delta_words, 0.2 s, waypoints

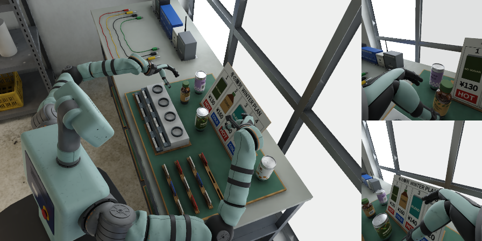R 232 844 687, -43 71 56, 80 0 60, 81, tips 13 -10 103, 18 89 104, 3 90 105. L 5 956 1016, 66 68 -31, -40 -3 -91, 73, tips 13 3 104, 18 -82 105, 4 -82 105. Base. Camera 1089, 3 78 63, 100 -4 0

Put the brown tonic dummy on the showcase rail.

R right 0 L right 15 down 4 away 1 tipaway 2 tipleft 2 open 1t500500500i500500500m500500500
